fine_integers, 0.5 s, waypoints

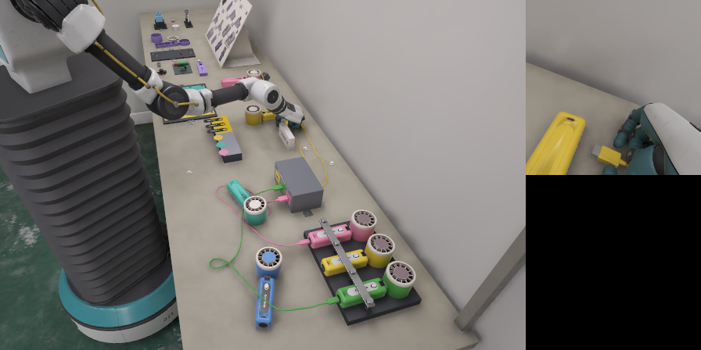R 604 -362 -4, 18 25 -95, 82 -57 0, 12, tips 18 28 106, 17 66 108, 6 44 68, -10 40 60, -22 41 53. Base. Camera -276 -1051 729, 55 51 -66, 69 -73 1
60388,-36172,-371,-26339,-13694,-4139,1194,1789,2775,10616,1738,6561,10776,632,4376,6767,-966,4034,5972,-2190,4050,5308,0,0,0

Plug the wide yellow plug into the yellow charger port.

60449,-36118,-593,-25879,-13653,-4924,1199,1692,2773,10613,1706,6573,10781,631,4379,7302,-998,4018,6521,-2157,3911,5871,5,4,1
